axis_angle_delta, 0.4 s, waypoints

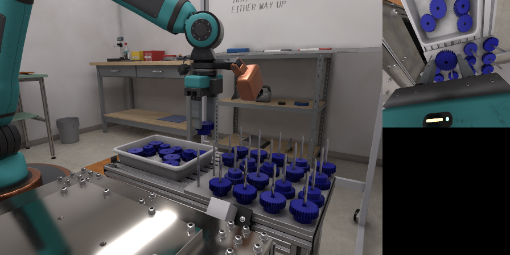R 806 27 145, -1 0 -100, 33 94 0, 50. Camera 960 -615 300, -27 93 -25, 96 28 -1

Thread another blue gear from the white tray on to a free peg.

position: 2.8 -1.1 -0.1; rotation: -0.38 -0.92 -0.08 0.6; gripper: 4.2
